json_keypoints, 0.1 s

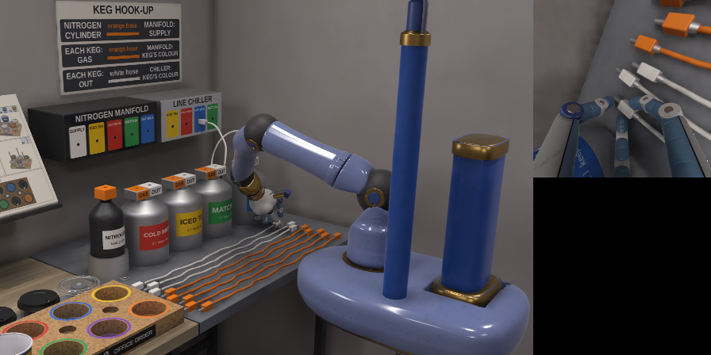R 567 -311 24, -6 -68 -73, 6 73 -68, 24, tips 0 -21 147, 17 10 146, -18 10 146. Base. Camera -568 1346 702, 56 -79 -26, -81 -58 2
{"arm": {"points": [573.3, -229.5, 112.0, 565.2, -327.0, 39.1, 567.9, -294.6, 8.9], "thumb": [0.0, -20.6, 146.8], "index": [17.1, 10.2, 146.2], "middle": [-17.5, 9.8, 146.2]}, "base": [0.0, 0.0, 0.000]}

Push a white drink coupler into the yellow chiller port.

{"arm": {"points": [573.2, -229.4, 106.0, 565.3, -327.1, 33.3, 568.1, -294.4, 2.8], "thumb": [0.0, -20.3, 146.7], "index": [17.2, 10.4, 146.3], "middle": [-17.8, 9.9, 146.3]}}
